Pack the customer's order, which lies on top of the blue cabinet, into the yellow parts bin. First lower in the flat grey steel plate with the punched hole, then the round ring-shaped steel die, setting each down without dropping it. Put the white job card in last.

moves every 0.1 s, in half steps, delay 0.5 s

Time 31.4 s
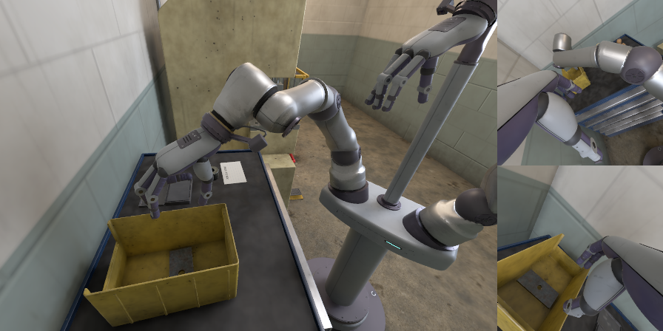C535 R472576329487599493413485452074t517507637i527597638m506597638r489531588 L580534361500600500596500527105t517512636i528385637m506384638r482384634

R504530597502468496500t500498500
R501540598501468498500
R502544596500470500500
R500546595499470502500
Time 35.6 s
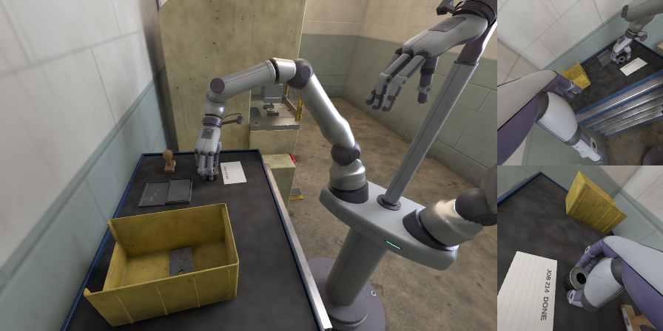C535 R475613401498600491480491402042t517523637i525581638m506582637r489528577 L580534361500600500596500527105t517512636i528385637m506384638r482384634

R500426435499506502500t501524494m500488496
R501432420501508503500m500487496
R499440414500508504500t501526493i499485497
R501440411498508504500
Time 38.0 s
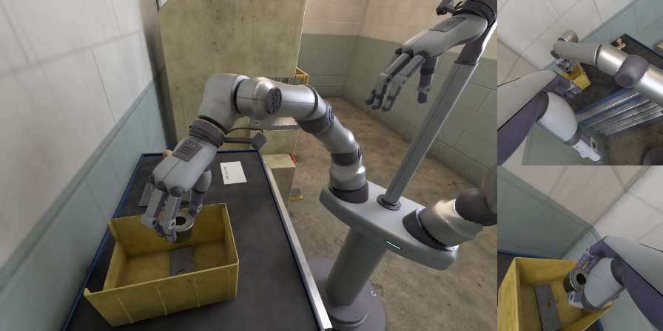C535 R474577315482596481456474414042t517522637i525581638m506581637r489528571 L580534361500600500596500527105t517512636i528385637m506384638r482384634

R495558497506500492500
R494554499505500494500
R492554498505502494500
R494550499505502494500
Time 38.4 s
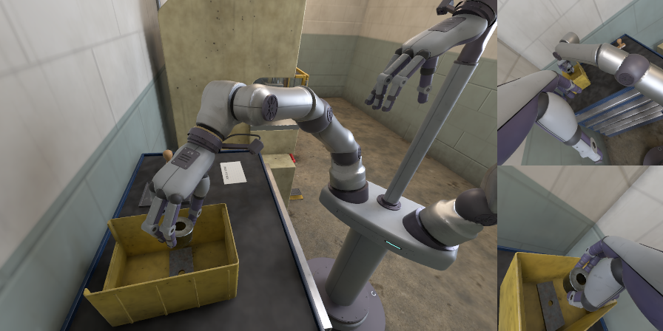C535 R474582315484597482455477414042t517522637i525581638m505581637r489528571 L580534361500600500596500527105t517512636i528385637m506384638r482384634

R495548497505502494500
R494538499505502496500
R496530498505502496500
R498522499
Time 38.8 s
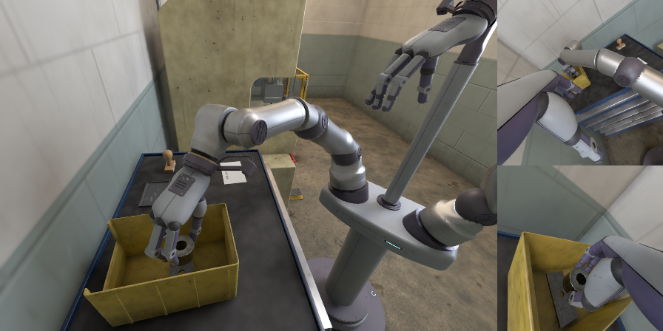C535 R473596315490599487454483413042t517522637i525581638m506581637r489528571 L580534361500600500596500527105t517512636i528385637m505384638r482384634

R498518499
R499506502
hold
R500500500501500498500
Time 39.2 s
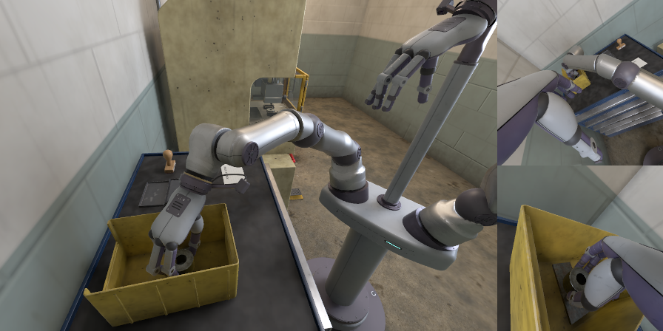C535 R471606314494599491452489413042t517522637i525581638m506581637r489528571 L580534361500600500596500527105t517512636i528385637m506384638r482384634

hold
hold
R500502500t501520496i499489498m500491497
Rt500507499i500496499m500497499
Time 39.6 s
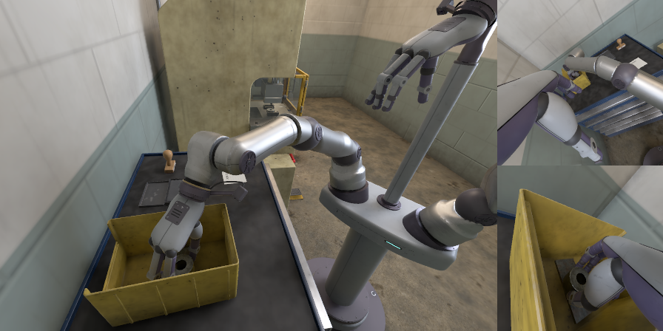C535 R471610314495600492452490413042t517522637i525581638m506581638r489528571 L580534361500600500596500527105t517512636i528385637m505384638r482384634

R500500500t500499500i500501500m500501500
Rt500499500i500501500m500501500
Rt500498500i500502500m500501500
Rt500498500i500502500m500502500
Rt500494500i500505500m500506500r500500503
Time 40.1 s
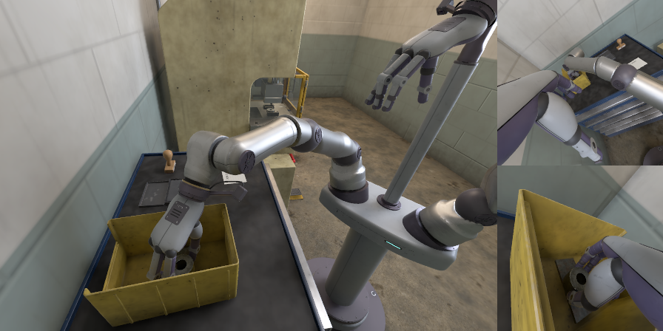C535 R471610314496600492452491413044t517522637i525582638m506582638r489528571 L580534361500600500596500527105t517512636i528385637m505384638r482384634

R500496500r500501510
R502486501499500502500t500497500m500502500r500501510
R504476502498500504500r500502510
R504462502495498504500r500502508
R506452501495498506500
R508446502494498508500r500501504
R508438502494498508500
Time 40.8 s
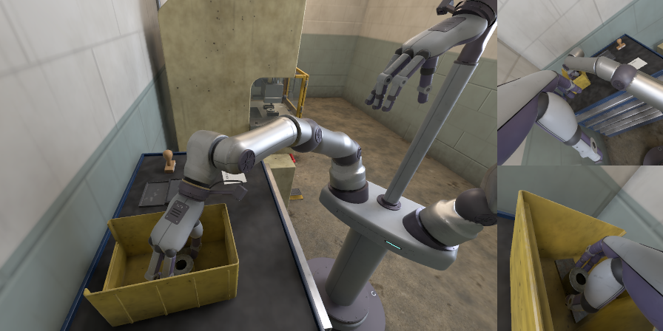C535 R471609314496600492452491413057t517515637i526588638m505589638r489528577 L580534361500600500596500527105t517512636i528385637m505384638r482384634

R507432504494498508500
R509428505493500510500
R509420505490500511500
R508424502491500509500
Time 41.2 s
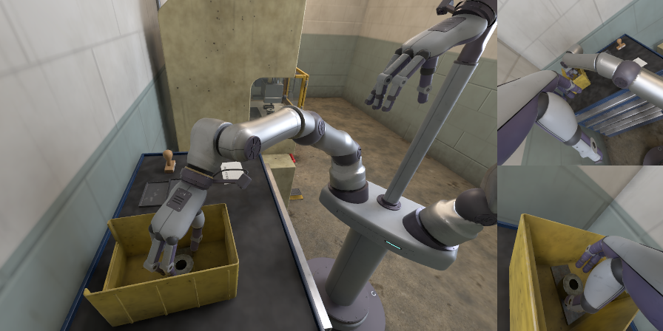C535 R472600315492599489453486413057t517515637i526588638m505588638r489530587 L580534361500600500596500527105t517512636i528385637m506384638r482384634

R504454502
R503484499499500502500
hold
R500500500
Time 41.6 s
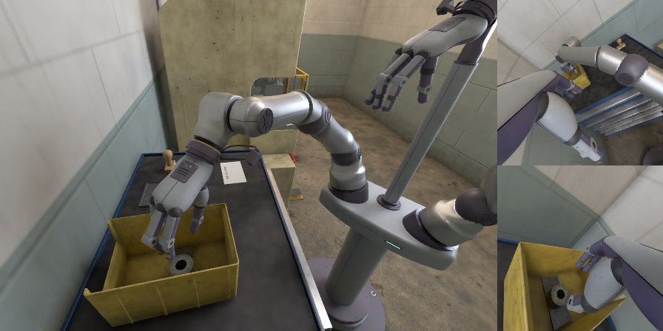C535 R474585315485597483455478414057t517515637i526588638m505588638r489531588 L580534361500600500596500527105t517512636i528385637m506384638r482384634

hold
hold
Ri500501500m500499500
Rt500494501i501508502m500488497
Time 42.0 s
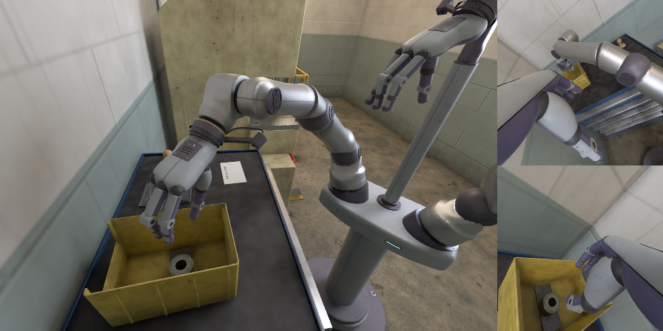C535 R475577315482596480456474414057t517515637i526588638m505588638r489531588 L580534361500600500596500527105t517512636i528385637m506384638r482384634

Rt500484501i502516502m500471487
Rt500478499i502522499m500460474
Rt500480498i502517498m500466471
hold
Rm500493490
Rm500495492
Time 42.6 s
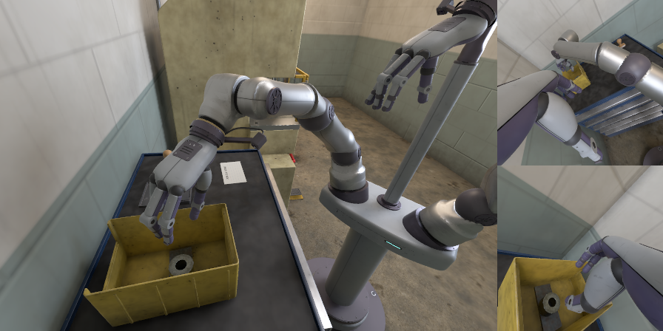C535 R474577315482596480456474414058t517513637i526591639m505584637r489531588 L580534361500600500596500527105t517512636i528385637m505384638r482384634

hold
R503498511501504498500t500510501i500495500m500498496
R507498531504510497500t500516501i499489500
R513496558505516496500t500515500i499487500
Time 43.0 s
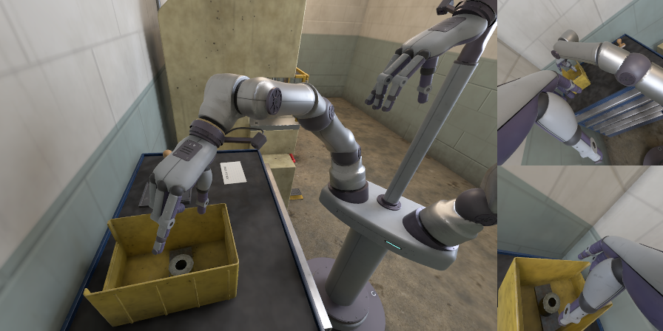C535 R474577315482596480456474414072t516489636i528613638m506541607r489531588 L580534361500600500596500527105t517512636i528385637m505384638r482384634

R517496581506522492500t500510499i499487500
R520492596507526490500i499490496
R521494599508528488500t500505496i500494498
R523496600508528488500t500504499i500497501
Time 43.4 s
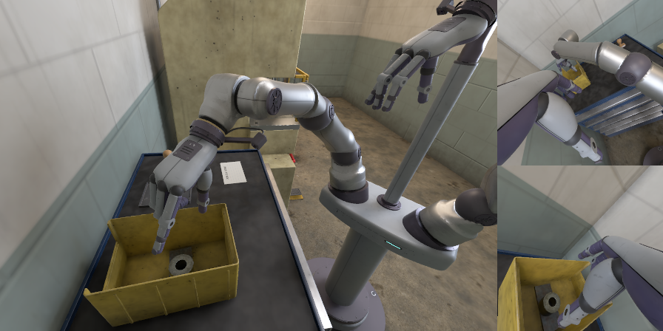C535 R475577316482597481454475415068t517490636i528612638m505536599r489531588 L580534361500600500596500527105t517512636i528385637m506384638r482384634

R522502601510528489500t500509498i499493503m500499497r500499497
R520506600509526491500t500501500i500498500m500499500r500500501
R518512600506526492500t500503502i500495498m500499499r500500499
R518518600505526491500t500506502i499491497m500498495r500499495
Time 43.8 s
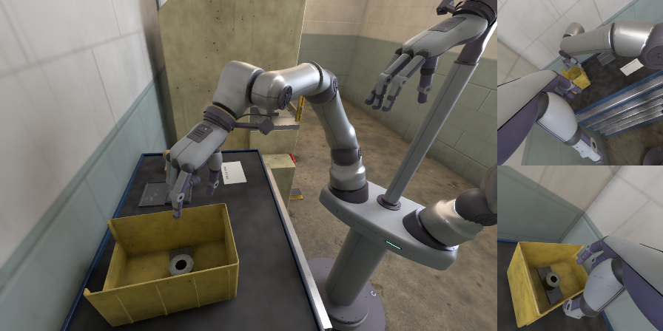C535 R478576333485598487440481422043t517507636i527596637m506536599r489531588 L580534361500600500596500527105t517512636i528385637m505384638r482384634

R518524600505526491500t501511501i499488498m500498495r500498495
R517530599504524493500i500493499m500498495r500499495
R517532597501524494500t500504500m500498495r500499495
R516536596501524494500m500498495r500499495
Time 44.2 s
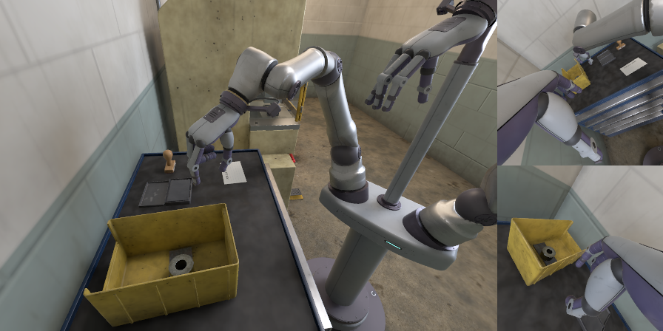C535 R482576355490599496424490435032t517514634i526589638m505536597r489530587 L580534361500600500596500527105t517512636i528385637m505384638r482384634

R516536596501522494500i500501500m500499495r500499495
R516540596501522494500m500499495r500499495
R515542593503522495500m500499495r500499495
R513556579502520496500m500499495r500500495
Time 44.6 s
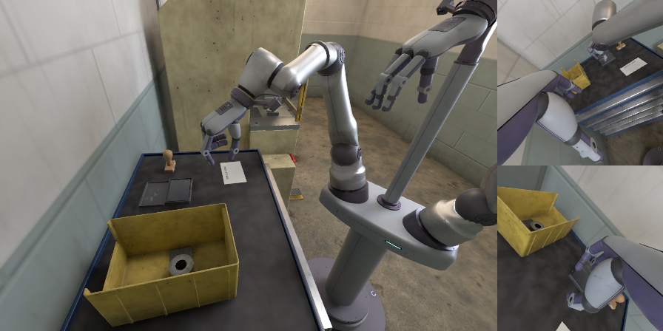C535 R486582377495600499413495451018t518522636i525579635m505534592r489529582 L580534361500600500596500527105t517512636i528385637m506384638r482384634

R509576556501514498500i500499500m500500496
R505570530501508498500
R503536511m500501497r500500499
hold
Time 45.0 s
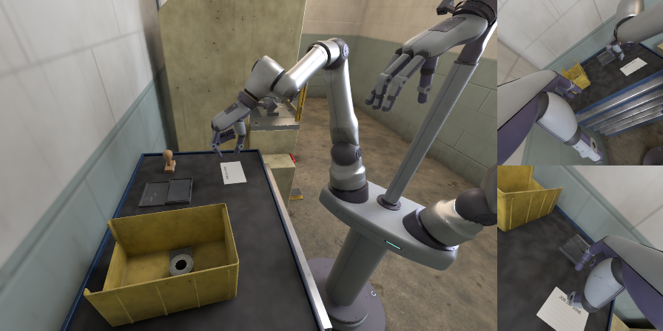C535 R489590398499600499406499467016t517523636i525579635m505532586r489528576 L580534361500600500596500527105t517512636i528385637m505384638r482384634

hold
hold
hold
hold
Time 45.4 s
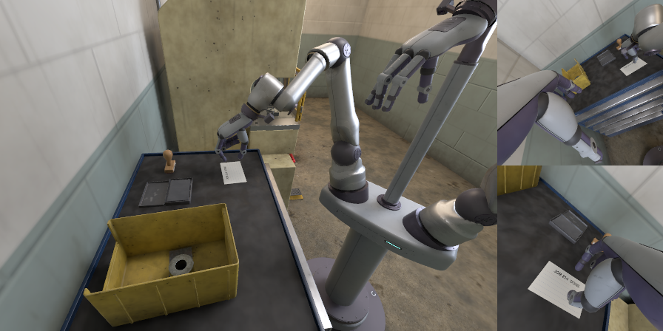C535 R491604411501600500403501478015t517523636i525579635m505531581r489528571 L580534361500600500596500527105t517512636i528385637m506384638r482384634

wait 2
Rt500487496i501513497m500504520r500503518
Rt500489499i501511500r500503517
Rt500498501i500501500m500503511r500502509
Rt500496498i501503499m500502504r500501504
Rt500499501i500500499m500501501r500500501
Rt500504501i500495499m500499497r500499497
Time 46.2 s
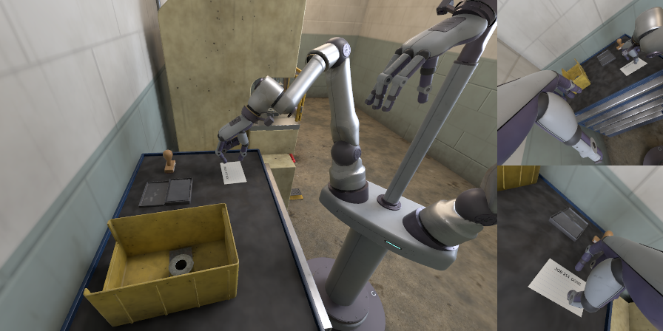C535 R492605411501600500402501478016t517523636i525579635m505532578r489528570 L580534361500600500596500527105t517512636i528385637m505384638r482384634

Rt500511500i499488498m500498495r500499495
Ri500491498m500498495r500499495
Rt500504499i500497499m500498495r500499495
Rt498488498i501514502m500502506r500502506
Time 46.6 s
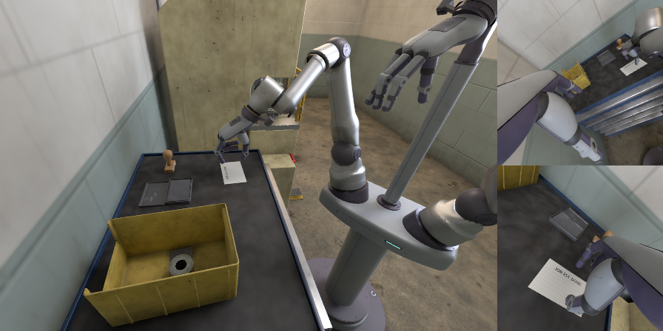C535 R492605411501600500402501478030t517515635i526587634m505535596r489530586 L580534361500600500596500527105t517512636i528385637m506384638r482384634

Rt499487498
Rt501490498i501510501
hold
Rt499498500
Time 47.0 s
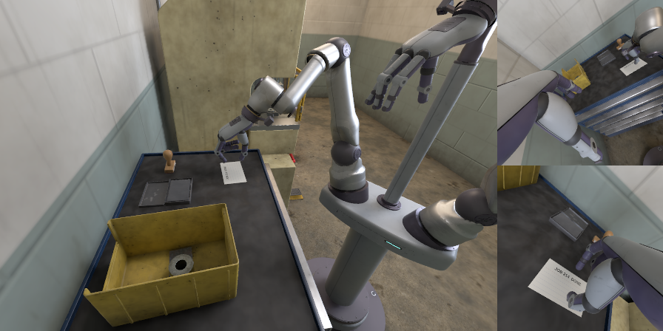C535 R492605411501600500402501478018t517522635i525579632m506534593r489529582 L580534361500600500596500527105t517512636i528385637m505384638r482384634

Rt500499500
Rt498500500
R500508500
R500522500500498500500t500500499
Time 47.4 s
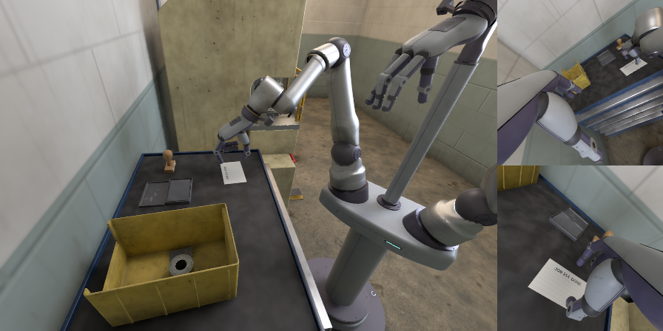C535 R492605411501600500402501478036t516511633i526592634m505536598r489531588 L580534361500600500596500527105t517512636i528385637m506384638r482384634

R500536500
R502546501t501500500
R503544499500498500500
R503536499
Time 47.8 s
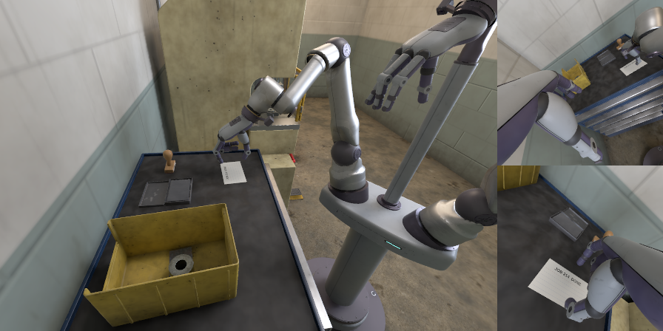C535 R492605411501600500402501478038t517510633i526592633m506536598r489531588 L580534361500600500596500527105t517512636i528385637m506384638r482384634

R502522501498500499500
R500512500
Rt498500500
hold
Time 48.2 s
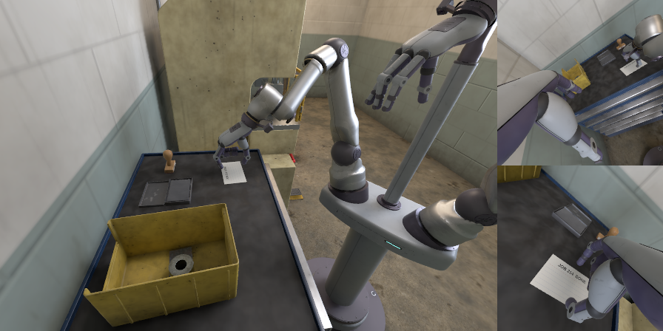C535 R491612411501600501403501477038t516510632i526592633m506536598r489531588 L580534361500600500596500527105t517512636i528385637m506384638r482384634

Rt498500500
R502512501t500502496i500499497
R502516501t501504499i500497500m500500498r500499498
R503518499t501505499i500495499m500498495r500498495
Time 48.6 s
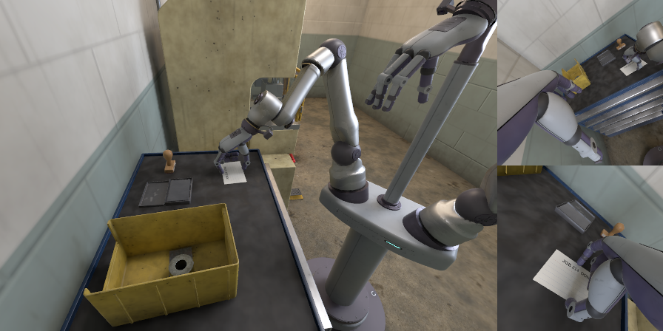C535 R491616411501600500403501477037t516510632i526592633m505536598r489531588 L580534361500600500596500527105t517512636i528385637m505384638r482384634

Rt501505499m500498495
Ri500495499m500498495r500499495
Rm500498495r500499495
Rm500498495r500499495
R502514501m500499495r500499495
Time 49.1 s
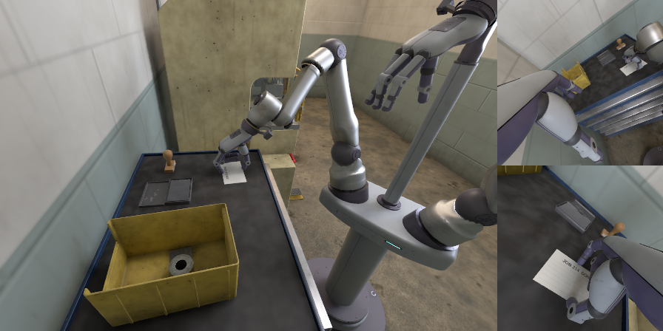C535 R491616411501600499403500477036t516511630i526591631m505536598r489531588 L580534361500600500596500527105t517512636i528385637m505384638r482384634

hold
hold
hold
hold
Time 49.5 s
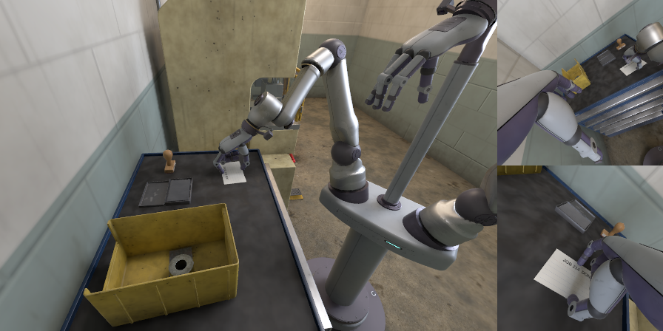C535 R491616411500600499403500477030t517515629i526590630m506533591r489529581 L580534361500600500596500527105t517512636i528385637m505384638r482384634

R502510501
R502508501
R502506501i500496500m500500499r500501499
R502504501
R502502501i500496499
R502498501
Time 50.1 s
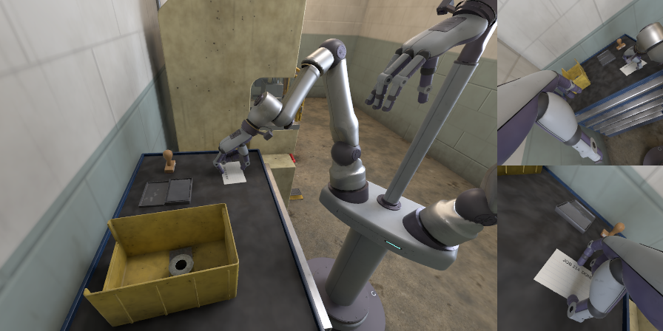C535 R491616411500600499403500477031t517514629i526590630m506533586r489528576 L580534361500600500596500527105t517512636i528385637m506384638r482384634

hold
R500494500
R500492500t500503499
R500488500
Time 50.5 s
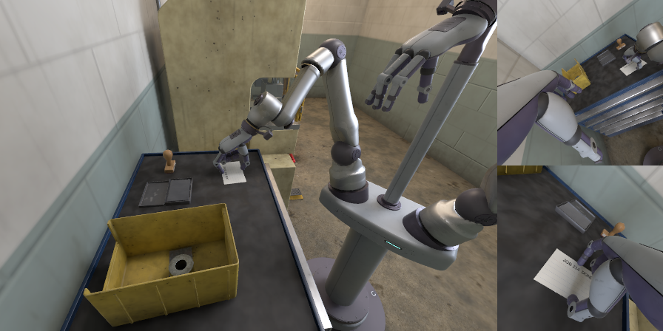C535 R491616411501600499403501477030t517515629i526590630m506533586r489529575 L580534361500600500596500527105t517512636i528385637m506384638r482384634

R498486499
R498478499
R500470500
R503472499
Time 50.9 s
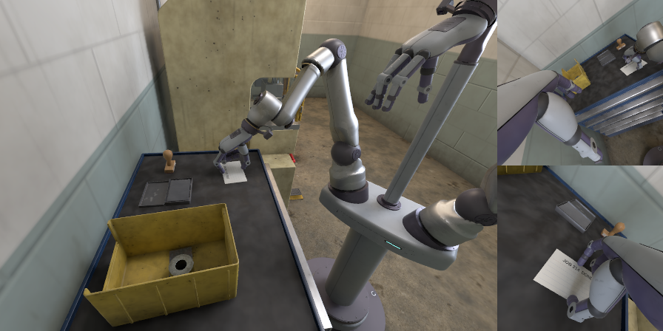C535 R492616411502600500403501476031t517514629i526589630m506533586r489529575 L580534361500600500596500527105t517512636i528385637m505384638r482384634

hold
R500498500
hold
hold
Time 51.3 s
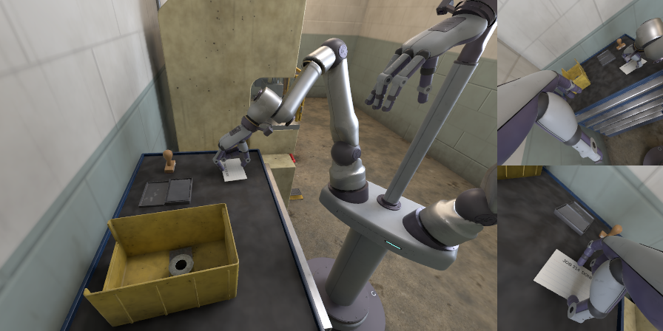C535 R492612411502600500403502476031t516514628i526589630m505533586r489529575 L580534361500600500596500527105t517512636i528385637m505384638r482384634

R497478496502500501500
R495454488
R492442462500500504500
R488440435499500506500
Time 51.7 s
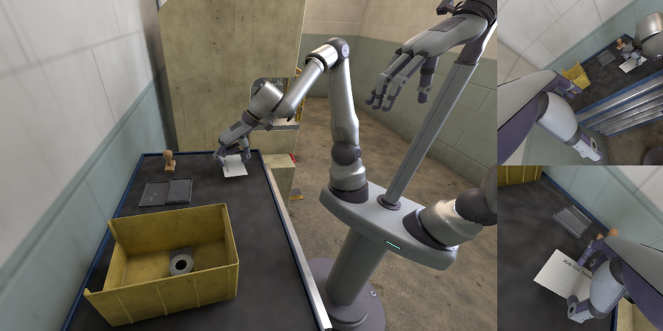C535 R492609411502600500403502476031t516514628i526589630m505533586r489529575 L580534361500600500596500527105t517512636i528385637m506384638r482384634

R484442417498500508500
R482448412498500508500
R482452409500498509500
R482452409499498511500
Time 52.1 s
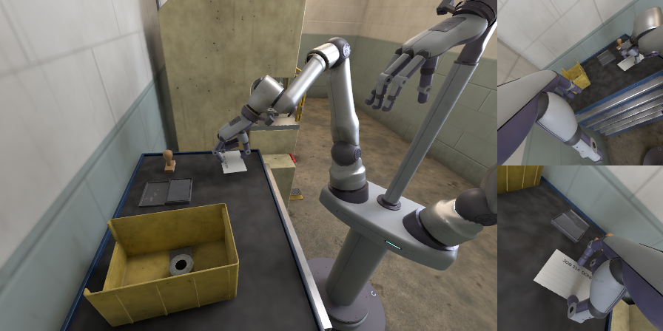C535 R491603409501600500403501477031t516514628i526589630m506533586r489529575 L580534361500600500596500527105t517512636i528385637m505384638r482384634

R482452408499500511500
R483454408499500511500
R482460405501500512500
R481468402502502514500
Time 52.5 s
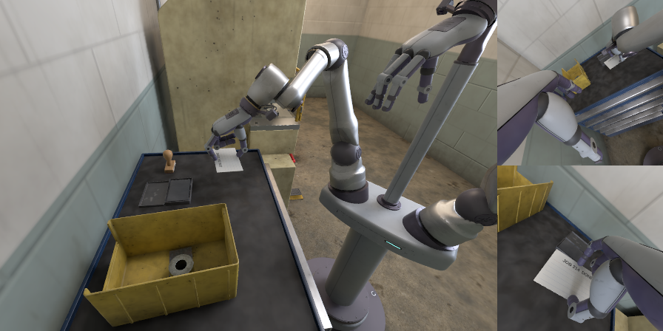C535 R488590391495600499403495477031t516514628i526589630m505533586r489529575 L580534361500600500596500527105t517512636i528385637m505384638r482384634

R481478398504502518500
R481484398506502519500
R482492396508502520500
R482498396509504522500
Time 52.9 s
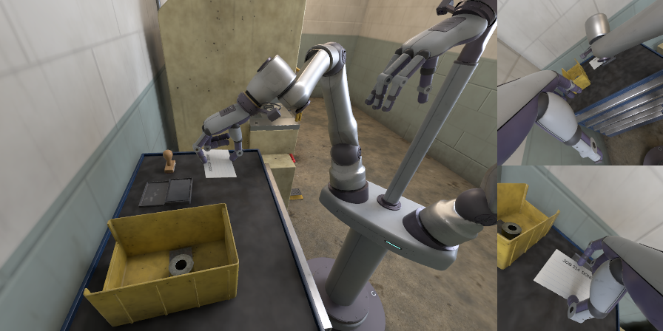C535 R484580371487599499404487476031t516514628i526589630m506533586r489529575 L580534361500600500596500527105t517512636i528385637m506384638r482384634

R480500395509504522500
R480500395509504522500
R482500405508502520500
R484500417509502518500
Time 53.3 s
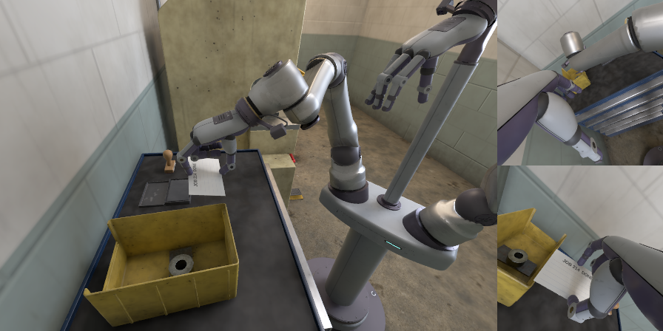C535 R480575349475597503405477477031t516514628i526589630m506533586r489529575 L580534361500600500596500527105t517512636i528385637m506384638r482384634

R487500435506502514500
R494504463504502509500
hold
R498498499
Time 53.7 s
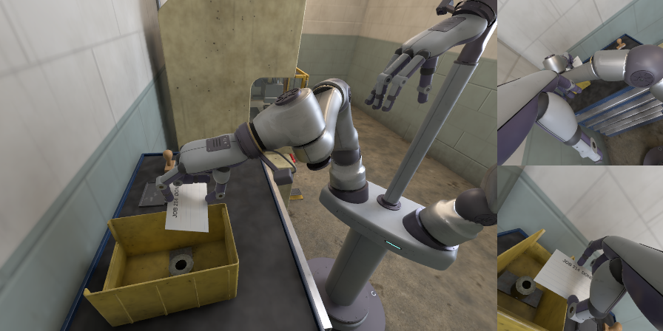C535 R475574327461591510409464478031t516514628i526589630m505533586r489529575 L580534361500600500596500527105t517512636i528385637m505384638r482384634

hold
hold
R498514499501500498500
R496530498504502497500
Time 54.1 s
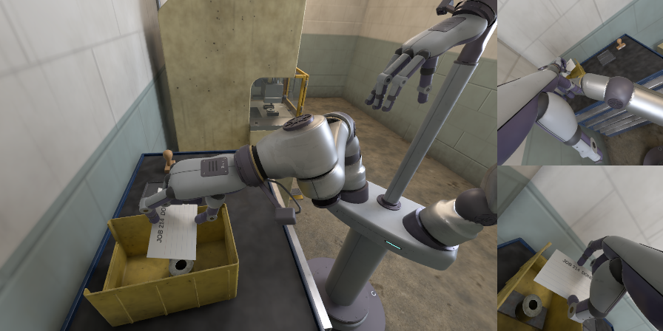C535 R473574316454588515412458479031t516514628i526589630m505533586r489529575 L580534361500600500596500527105t517512636i528385637m505384638r482384634

R496548495507504495500
R496556495508504493500
R495562497509504491500t502503500
R496560498509504491500
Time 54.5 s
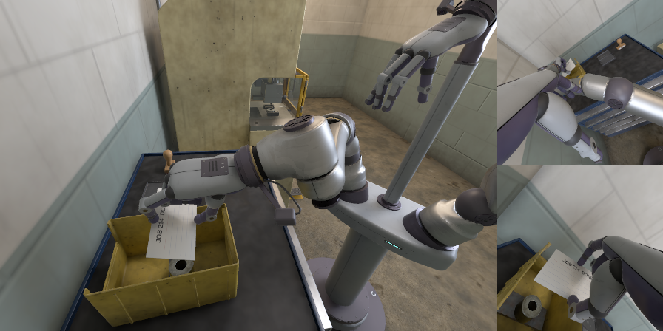C535 R473574316454588515412457478031t516514628i526589630m506533586r489529575 L580534361500600500596500527105t517512636i528385637m505384638r482384634

R499556497509504491500
R502552501507502490500
R502550501506502492500
R502542501505502494500
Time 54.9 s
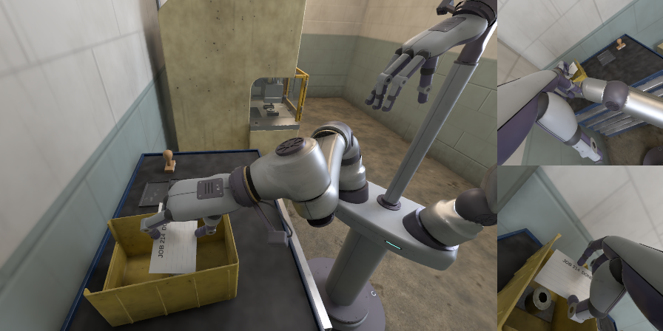C535 R472585316458589520410462479031t516514628i526589630m506533586r489529575 L580534361500600500596500527105t517512636i528385637m506384638r482384634

R501534498505500494500
R500522500
R500512500501500498500
hold
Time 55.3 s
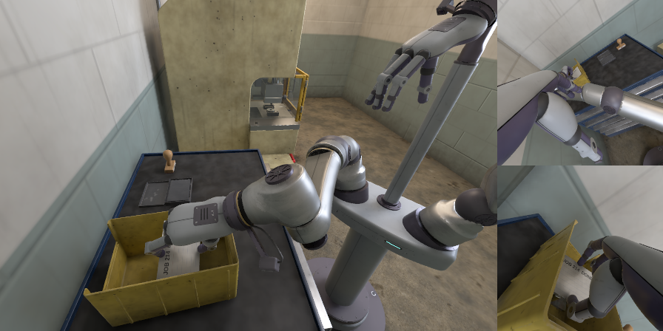C535 R472597316465590527407470478031t517513629i526589630m506533586r489529575 L580534361500600500596500527105t517512636i528385637m505384638r482384634

hold
hold
Rt500502500i500499500
Rt501500500i500501500
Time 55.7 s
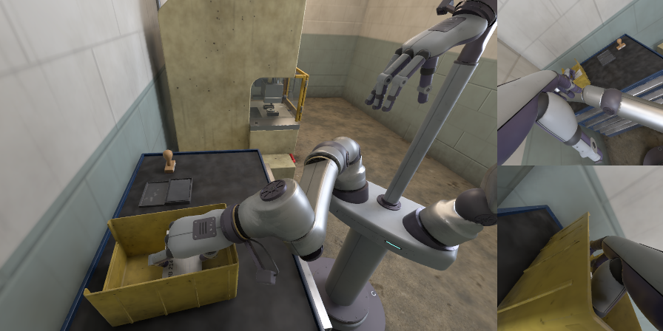C535 R473603316468590530406474478031t517513629i526589630m506533586r489529575 L580534361500600500596500527105t517512636i528385637m505384638r482384634

Rt500499502i500501502
Rt500498504i500502504
Rt499498504i500502505m500501505r500500505
Ri500502503m500502509r500501509
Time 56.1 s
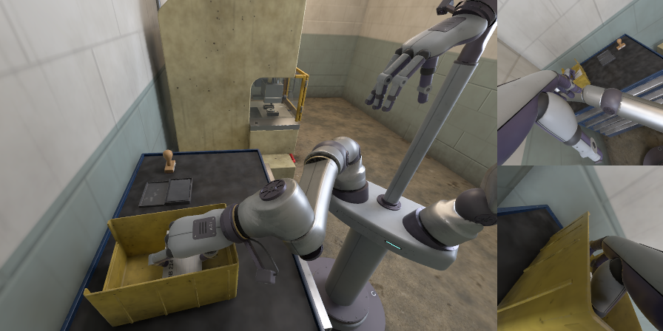C535 R473603316468590530406474478031t517513629i526589630m506533586r489529575 L580534361500600500596500527105t517512636i528385637m506384638r482384634

Rt500499501m500503509r500501509
Rt500498501m500502507r500501507
R501498498i500501500m500502504r500501504
R503496499m500501503r500501503
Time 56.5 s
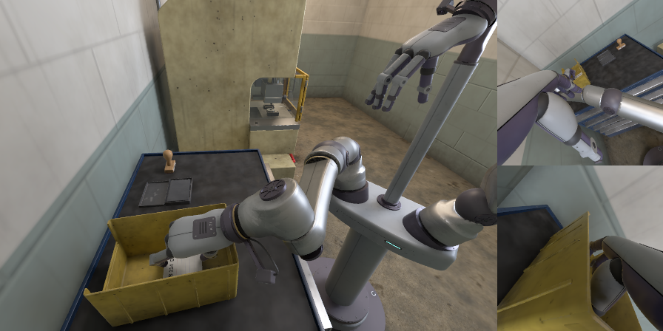C535 R473603316468590529406474478034t517512632i526591633m506533586r489529575 L580534361500600500596500527105t517512636i528385637m505384638r482384634

R503488499t500499500
R500476500496500503500
R499466497495500506500
R497452501493498510500
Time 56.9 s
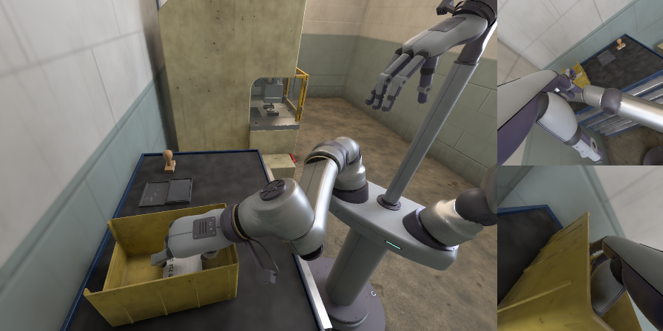C535 R473603316468590529406474478037t517510634i526593635m505535596r489530586 L580534361500600500596500527105t517512636i528385637m506384638r482384634

R497440501493498510500
R499428506490498511500
R504426505487494511500
R507414517486490511500
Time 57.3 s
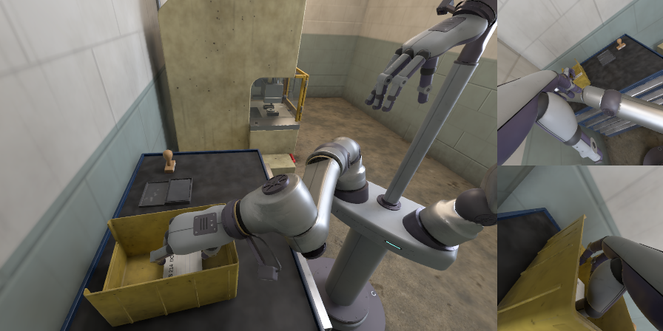C535 R473599316467590528406472478039t517509634i526593635m505536598r489531588 L580534361500600500596500527105t517512636i528385637m505384638r482384634

R507432531486486502500
R506464555484482492500
R507486573484480483500
R510498582484478478500
